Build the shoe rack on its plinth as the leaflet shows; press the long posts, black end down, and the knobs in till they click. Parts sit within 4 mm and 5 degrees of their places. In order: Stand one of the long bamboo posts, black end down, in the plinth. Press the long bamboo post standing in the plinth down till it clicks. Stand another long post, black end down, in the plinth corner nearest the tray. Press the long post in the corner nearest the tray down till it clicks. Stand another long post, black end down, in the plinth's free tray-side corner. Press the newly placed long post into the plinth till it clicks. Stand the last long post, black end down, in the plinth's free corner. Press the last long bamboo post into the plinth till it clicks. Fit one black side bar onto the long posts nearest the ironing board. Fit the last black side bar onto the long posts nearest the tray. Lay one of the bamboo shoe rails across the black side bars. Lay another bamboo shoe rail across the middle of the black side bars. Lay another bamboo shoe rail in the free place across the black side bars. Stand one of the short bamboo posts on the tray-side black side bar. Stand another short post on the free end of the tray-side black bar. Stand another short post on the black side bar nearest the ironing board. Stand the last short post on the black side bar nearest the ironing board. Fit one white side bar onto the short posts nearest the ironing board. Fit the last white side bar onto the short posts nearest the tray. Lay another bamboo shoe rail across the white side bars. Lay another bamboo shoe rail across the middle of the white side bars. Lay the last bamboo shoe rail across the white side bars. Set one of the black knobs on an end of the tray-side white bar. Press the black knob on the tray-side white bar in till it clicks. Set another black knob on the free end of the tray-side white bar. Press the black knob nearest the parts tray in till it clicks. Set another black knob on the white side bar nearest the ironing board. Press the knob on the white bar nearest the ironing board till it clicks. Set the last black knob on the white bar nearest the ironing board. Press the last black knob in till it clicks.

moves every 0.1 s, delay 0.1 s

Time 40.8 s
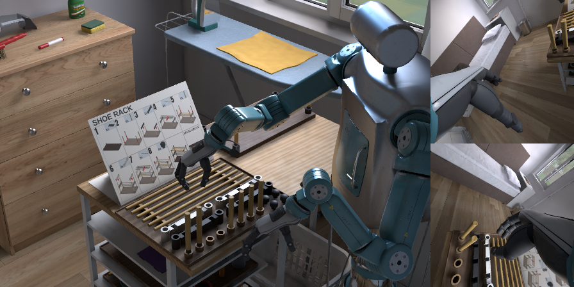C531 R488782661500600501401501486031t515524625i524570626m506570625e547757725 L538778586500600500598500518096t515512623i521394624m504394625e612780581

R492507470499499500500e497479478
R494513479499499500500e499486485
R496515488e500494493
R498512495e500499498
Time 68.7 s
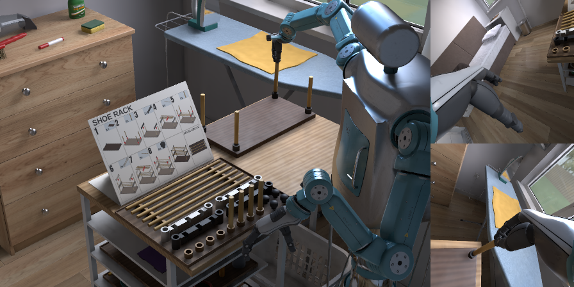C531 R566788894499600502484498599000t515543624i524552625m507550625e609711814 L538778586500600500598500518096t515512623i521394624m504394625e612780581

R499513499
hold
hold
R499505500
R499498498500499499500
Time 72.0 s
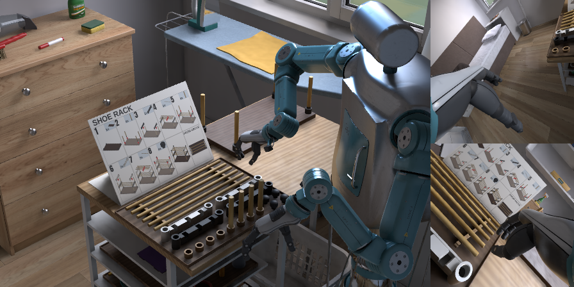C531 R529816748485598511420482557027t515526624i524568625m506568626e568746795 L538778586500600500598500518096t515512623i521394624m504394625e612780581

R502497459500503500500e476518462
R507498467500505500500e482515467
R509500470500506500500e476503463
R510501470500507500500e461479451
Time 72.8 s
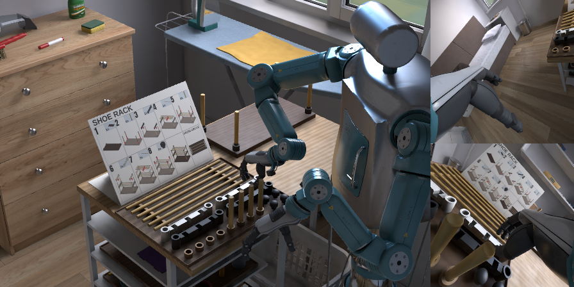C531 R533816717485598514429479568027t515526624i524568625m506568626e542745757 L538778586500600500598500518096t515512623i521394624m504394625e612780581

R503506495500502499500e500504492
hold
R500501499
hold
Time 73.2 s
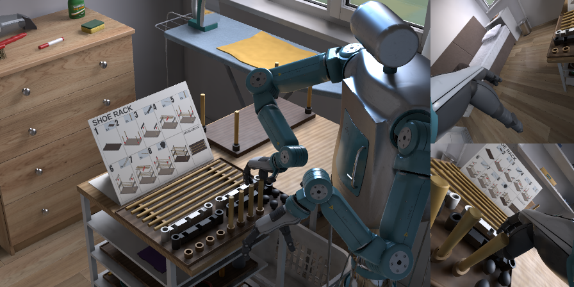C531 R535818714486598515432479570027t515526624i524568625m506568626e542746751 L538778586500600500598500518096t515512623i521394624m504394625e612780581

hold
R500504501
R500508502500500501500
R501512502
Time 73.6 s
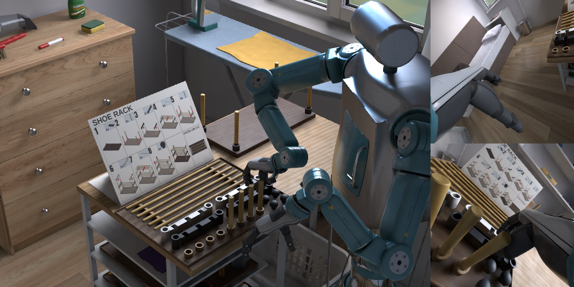C531 R535819715486598515432479570027t515526624i524568625m506568626e542747751 L538778586500600500598500518096t515512623i521394624m504394625e612780581

R501515501
R500515500
R500513500t500504500i500497500m500497500
R500509500t500506500i500495500m500494500
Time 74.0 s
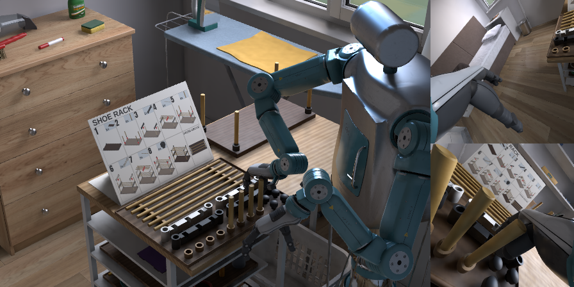C531 R535825715485598515432479570026t515526624i524568625m506568626e543750751 L538778586500600500598500518096t515512623i521394624m504394625e612780581

R500505500t500506500i500495500
Rt500505500i500495500m500494500
Rt500499500i500495500m500499499
Rt501508498i499496499m500495498
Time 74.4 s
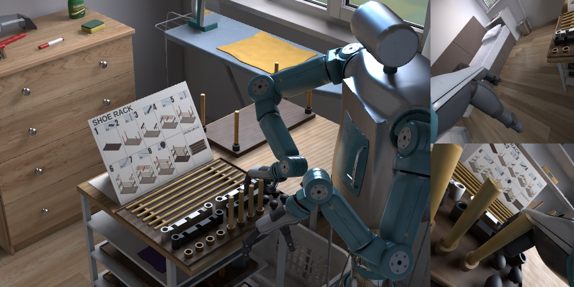C531 R535827715485598515432479570017t515530625i524563626m506563626e544751750 L538778586500600500598500518096t515512623i521394624m504394625e612780581

Rt501518494i498493497m500492496
Rt502525491i498490496m499489495
Rm499489495
Ri498489496m499488495
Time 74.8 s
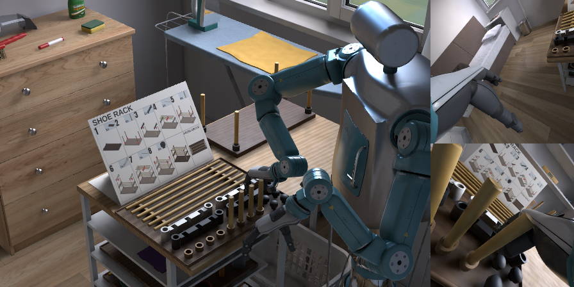C531 R535827715485598515432479570015t515532624i524562625m506562625e544751750 L538778586500600500598500518096t515512623i521394624m504394625e612780581

hold
R500499500
R500492500
R498484501500499500500e495488504
R493476505500497500500e493480510
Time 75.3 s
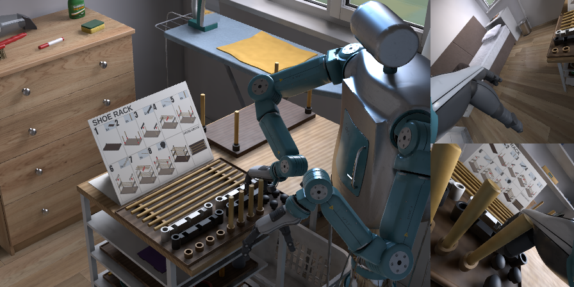C531 R535826715485598515432479570014t515532624i523561625m506561625e543751751 L538778586500600500598500518096t515512623i521394624m504394625e612780581

R488470509500495500500e494475517
R483471515500493500500e496471525
R479474522500493500500e499469531
R476477531500494500500e505469540
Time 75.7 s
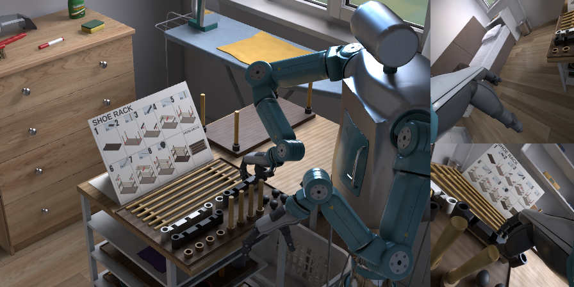C531 R531814719484598514427479565014t515532624i523561625m506561625e541740758 L538778586500600500598500518096t515512623i521394624m504394625e612780581

R475478539500496500500e512470545
R478476546500499500500e519470548
R484473550500503500500e525471549
R490470553500508501500e531475548
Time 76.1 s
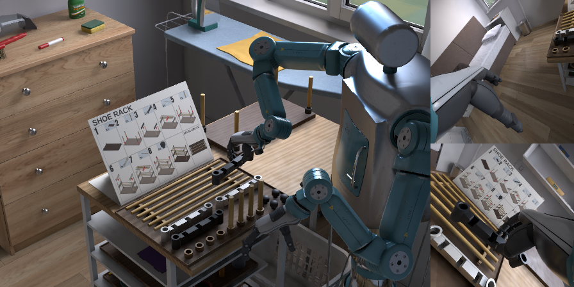C531 R520804735484598513423479561014t515532624i523561625m506561625e546727777 L538778586500600500598500518096t515512623i521394624m504394625e612780581

R495469555500511501500e537480546
R499468556501513500500
R502468556501514500500
R505470555500513500500
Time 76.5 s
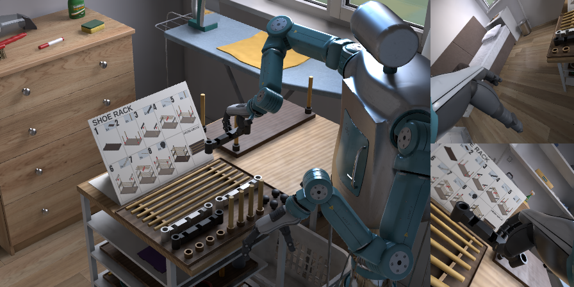C531 R518791759485598515433479571014t515532624i523561625m506561625e562718797 L538778586500600500598500518096t515512623i521394624m504394625e612780581

R508473555500513500500
R513480554501512500500
R518487554501512500500
R523493556501512500500
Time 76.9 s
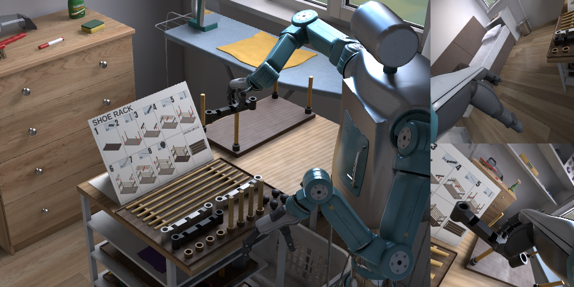C531 R522779783489598517448480583014t515532624i523561625m506561625e584719810 L538778586500600500598500518096t515512623i521394624m504394625e612780581

R527497556500513500500
R531499556500514500500
R533499555501516500500
R534499554501517500500
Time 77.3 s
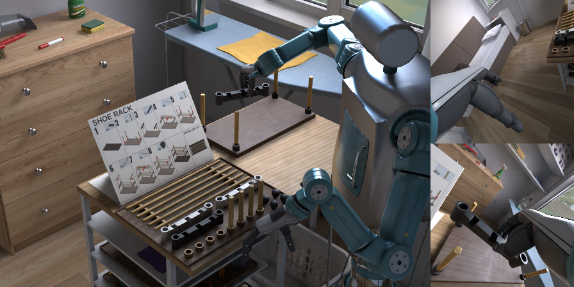C531 R534777808493598518465480592014t515532624i523561625m506561625e608726815 L538778586500600500598500518096t515512623i521394624m504394625e612780581

R535499554501518500500e537511496
R535498554501519500500
R535498553501520500500
R536498553500521500500i499490497m500490496
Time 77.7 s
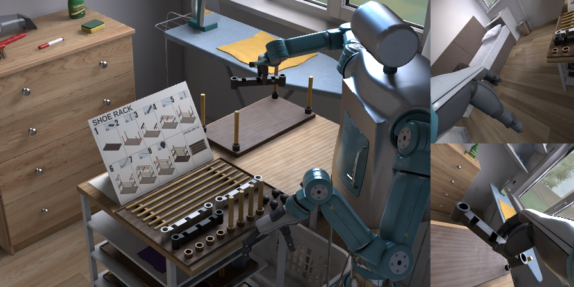C531 R549777831498598520491479597014t515532624i523561625m506561625e624730813 L538778586500600500598500518096t515512623i521394624m504394625e612780581

R537498553500522500500
R536498552501522500500e509505497
R535497551501523500500
R533497545501523500500
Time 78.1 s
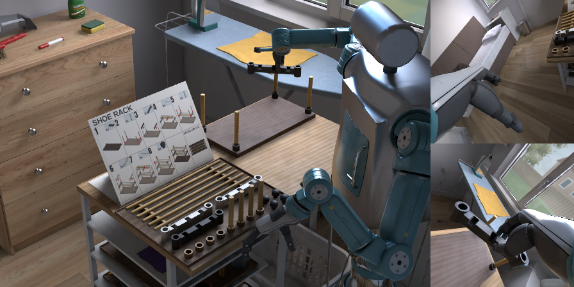C531 R566776854504598520522480595014t515532624i524561625m506561625e631731811 L538778586500600500598500518096t515512623i521394624m504394625e612780581

R528497538501522500500
R522498528501521500500
R518500519501519500500
R512503510501516500500
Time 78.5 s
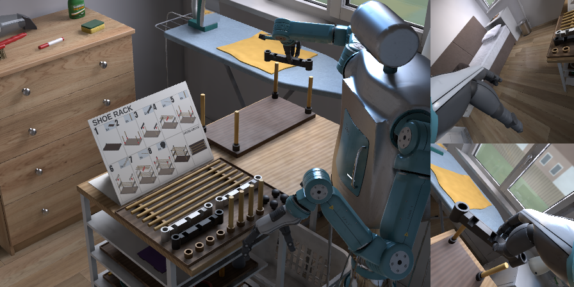C531 R579775871511598517553480582014t515532624i524561625m506561625e628731812 L538778586500600500598500518096t515512623i521394624m504394625e612780581

R508505505501514500500
R505507502501510500500
R503509501500506499500
R502507500500503499500
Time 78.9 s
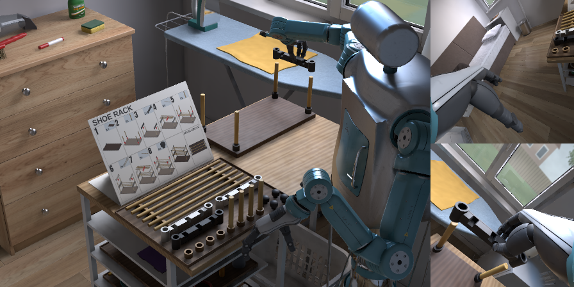C531 R583778874514598515569479570014t515532624i524561625m506561625e623731813 L538778586500600500598500518096t515512623i521394624m504394625e612780581

R500503500500501500500
hold
R500500500
hold
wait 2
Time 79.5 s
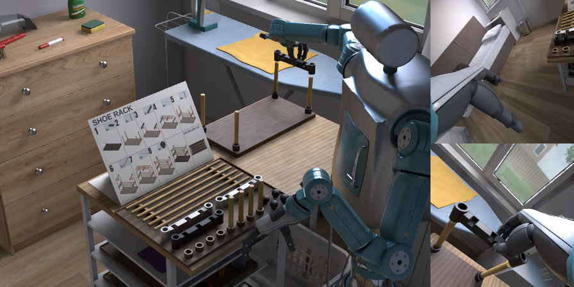C531 R584780874515598515571479568014t515532624i524561625m506561625e622731813 L538778586500600500598500518096t515512623i521394624m504394625e612780581

R500501499500500501500
R500503499499500503500
R500505499498500505500
R500505499498499505500
R500505499
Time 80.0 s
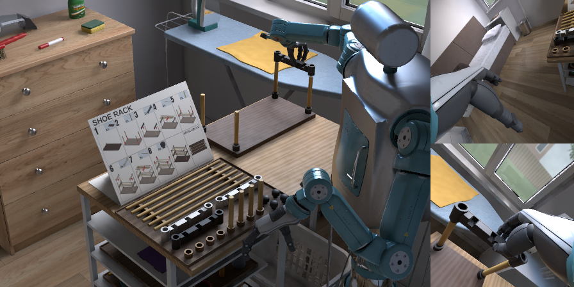C531 R584781874511599513571483568014t515532624i524561625m506561625e623732813 L538778586500600500598500518096t515512623i521394624m504394625e612780581

R500505500499500501500
R500506500
R500506500
R500505500e500505499
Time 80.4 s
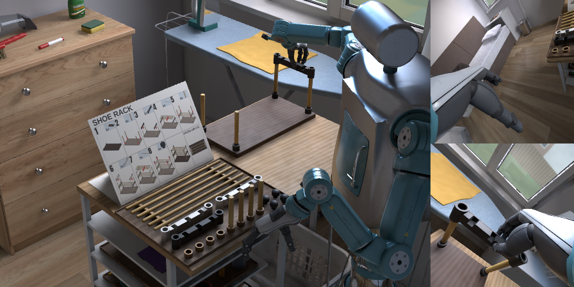C531 R584784874508599512572486568014t515532624i524561625m506561625e624732813 L538778586500600500598500518096t515512623i521394624m504394625e612780581

R500505500
R500505500
R500505500
R500505499
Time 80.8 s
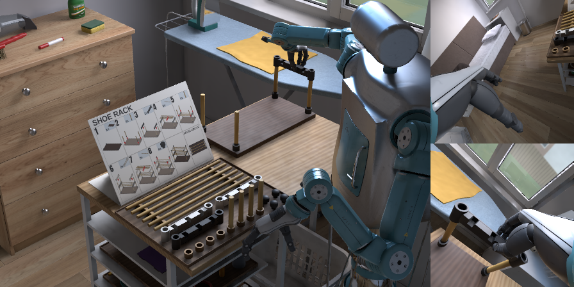C531 R584786874508599512571486568014t515532624i524561625m506561625e624734813 L538778586500600500598500518096t515512623i521394624m504394625e612780581

R500504499
hold
R500500500
hold
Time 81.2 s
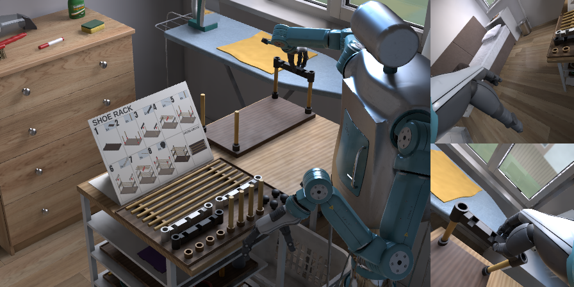C531 R584787874508599512571486568014t515532624i524561625m506561625e624734812 L538778586500600500598500518096t515512623i521394624m504394625e612780581

Rt501519493i499492497m500492497
Rt500507498i500497499m500497499
R500499500t500499500i500501500m500501500
Rt500499500i500501500
Rt500499500i500502500m500502500
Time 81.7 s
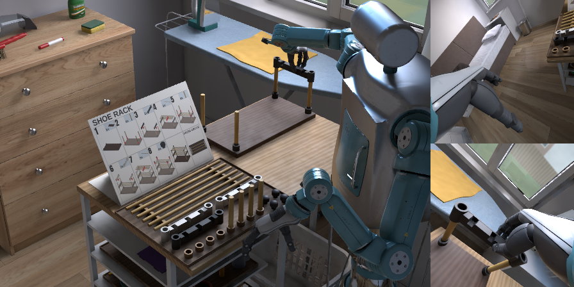C531 R584787874508599512572486568018t515530624i524563625m506563626e624734812 L538778586500600500598500518096t515512623i521394624m504394625e612780581

R500499500t500498500i500502500m500502500
Rt500496500i500504500m500504500
Ri500503500
R500499500t500498500
R499494500
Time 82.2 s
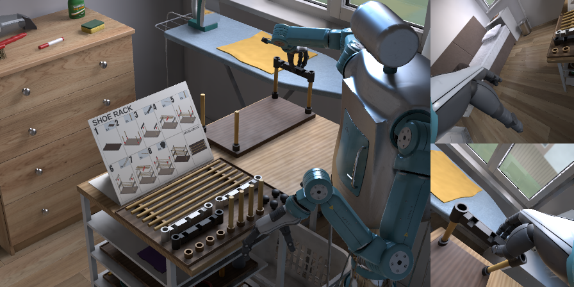C531 R584787874508599512572486568025t515526624i524567625m506566626e624734812 L538778586500600500598500518096t515512623i521394624m504394625e612780581

R498487499500499500500i500501500m500501500
R492482497500495500500
R485480494500492499500
R477485489500489499500
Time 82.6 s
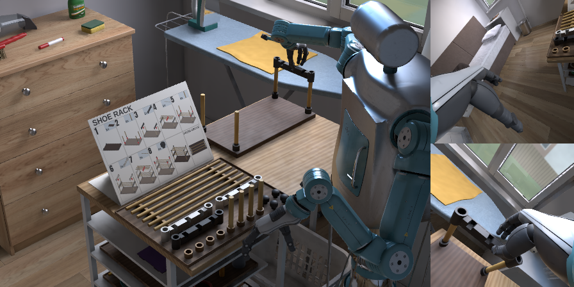C531 R582782873508599512569486571027t515526624i524568625m506568626e624733813 L538778586500600500598500518096t515512623i521394624m504394625e612780581

R469492483500486500500
R463501476501485500500
R459509469501486500500
R456514463500488500500e479500502
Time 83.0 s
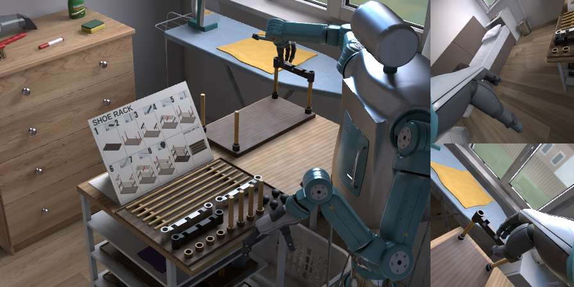C531 R570778866506599514554485583027t515526624i524568625m506568626e622731813 L538778586500600500598500518096t515512623i521394624m504394625e612780581

R455515459499490499500e473497502
R456515457500491500500e465485503
R457515456500492500500e460478501
R457515453499492500500
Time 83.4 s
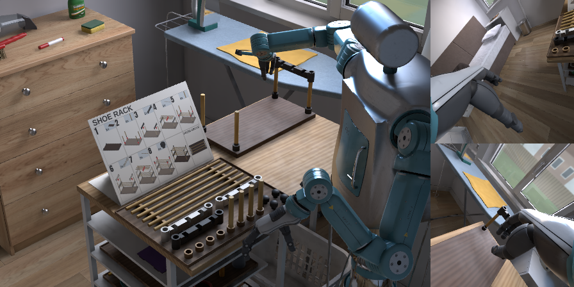C531 R550784849504599516540484590027t515526624i524568625m506568626e610728815 L538778586500600500598500518096t515512623i521394624m504394625e612781581

R457513453499492500500
R458512452500492499500
R459510451500492500500
R461508449500491500500e453493481
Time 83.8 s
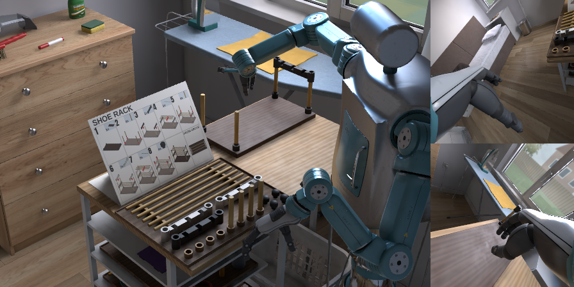C531 R531791829503599517529483594027t515526624i524568625m506568626e589722812 L538778586500600500598500518096t515512623i521394624m504394625e612781581

R464505447500490500500e456493478
R468504445500489500500e459495476
R473506444500488500500e465498476
R479507441500487500500e468500475
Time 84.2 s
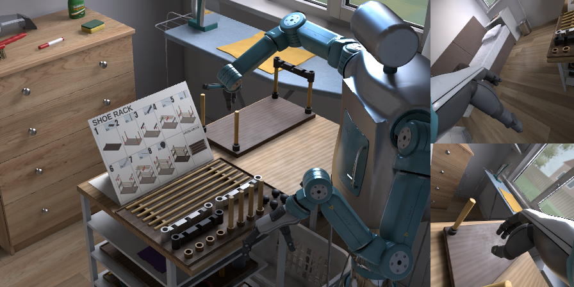C531 R515794806501598518514482597027t515526624i524568625m506568626e569719802 L538778586500600500598500518096t515512623i521394624m504394625e612780581

R485509439500487500500e468500472
R489510438500487500500
R489508437500487500500
R491509436500487499500
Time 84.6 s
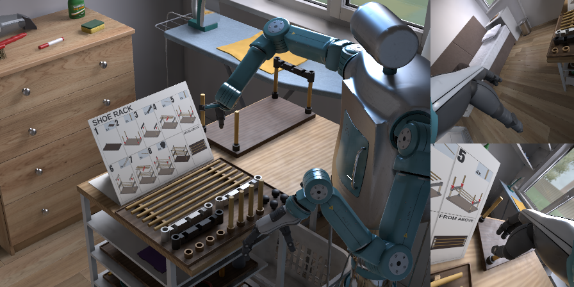C531 R508797779498598518495482598027t515526624i524568625m506568626e555720790 L538778586500600500598500518096t515512623i521394624m504394625e611781581

R492510436500486499500
R492510436500486500500e477507458
R492509437500487500500e479506454
R492508437500487500500e483508454
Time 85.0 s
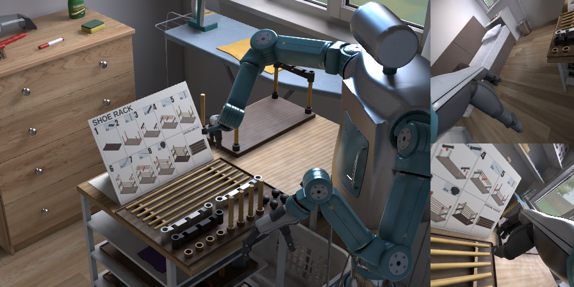C531 R504801751495598518475481595027t515526624i524568625m506568626e543724773 L538778586500600500598500518096t515512623i521394624m504394625e611781581

R493508436500487500500e486510452
R494508436500488501500e490509450
R494508436500488501500e494510449
R494507436500488500500e498510449
